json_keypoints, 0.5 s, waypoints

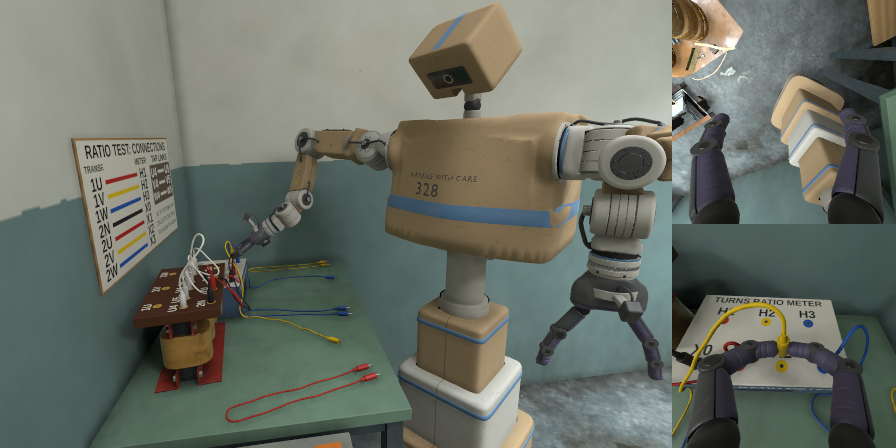R 298 -680 151, 67 -51 -55, -60 -80 0, 7, tips 0 -13 130, 0 10 130. L 251 330 182, 0 0 -100, 47 -88 0, 126, tips 0 75 146, 0 -74 147. Base. Camera 880 400 531, -69 -69 -23, -70 71 -3
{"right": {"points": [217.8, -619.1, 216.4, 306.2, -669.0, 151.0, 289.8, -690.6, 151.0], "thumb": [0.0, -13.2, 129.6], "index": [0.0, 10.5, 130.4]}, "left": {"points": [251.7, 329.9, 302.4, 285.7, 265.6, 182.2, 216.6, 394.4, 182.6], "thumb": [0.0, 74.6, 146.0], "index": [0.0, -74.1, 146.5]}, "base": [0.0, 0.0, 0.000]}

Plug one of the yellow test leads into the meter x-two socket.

{"right": {"points": [218.1, -618.8, 217.6, 304.2, -671.6, 152.1, 292.2, -687.5, 152.1], "thumb": [0.0, -6.0, 125.4], "index": [0.0, -1.5, 123.2]}, "left": {"points": [251.7, 330.0, 302.4, 285.7, 265.6, 182.2, 216.7, 394.4, 182.5]}, "base": [0.1, -0.1, 0.000]}
